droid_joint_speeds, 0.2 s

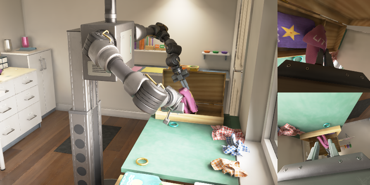R joints 64 38 -100 116 -21 -7 58, 402 -19 189, 2 81 -58, -100 2 0, 30. L joints 93 72 -123 130 -42 -40 40, 439 403 200, 49 -1 -87, 87 -2 49, 5. Torso joints 806. Base. Camera 527 -1405 742, -22 93 -31, 97 23 1

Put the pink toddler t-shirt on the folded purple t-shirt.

[0.00, 0.00, 0.00, -0.02, 0.00, 0.02, 0.00, 0.73, -0.30, 0.16, -0.04, 0.18, 0.41, -0.36, -0.35, 0.98, 0.000, 0.000, 0.000, 0.00]
